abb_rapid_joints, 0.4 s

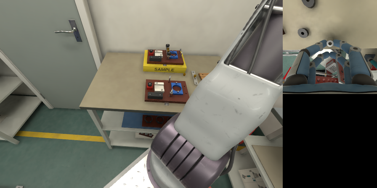R joints 87 25 130 1 24 45, 319 -412 44, 0 -1 -100, -68 -74 0, 12, tips 18 -13 146, 18 15 147, -18 5 144, -18 -8 145. Torso joints 373. Base. Camera 287 140 543, 53 -42 -74, -63 -78 0
MoveAbsJ [86.9,25.2,130.0,0.6,24.5,45.1], vmax, fine, tool0;
g_MoveTo 12.1;
Set_thumb [18.4,-13.1,146.5];
Set_index [18.4,15.0,146.6];
Set_middle [-18.4,5.4,144.1];
Set_ring [-18.4,-7.8,144.6];
Set_torso [372.9];
Set_base [0.0,0.0,0.0];

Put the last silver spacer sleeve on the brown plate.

MoveAbsJ [77.0,20.6,130.2,0.4,28.9,55.1], vmax, fine, tool0;
g_MoveTo 0.0;
Set_thumb [18.4,-5.9,143.8];
Set_index [18.4,4.4,142.8];
Set_middle [-18.4,2.1,142.6];
Set_ring [-18.4,-4.5,143.3];
Set_base [0.0,0.1,0.0];
